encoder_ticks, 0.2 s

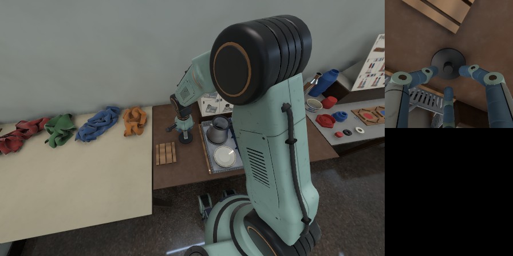R joints -23 28 110 -6 34 27, 410 183 75, 0 0 -100, 100 0 0, 42, tips 0 -29 147, 25 14 147, -25 14 147. Torso joints 263. Base. Head -9 58. Camera 42 199 698, 53 -8 -85, -16 -99 0
1787,2363,3300,1985,2439,2357,42,0,-29,147,25,14,147,-25,14,147,263,0,0,2048,1945,2705

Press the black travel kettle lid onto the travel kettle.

1791,2381,3303,1983,2418,2356,42,0,-28,147,25,14,147,-25,14,147,263,0,0,2048,1945,2705
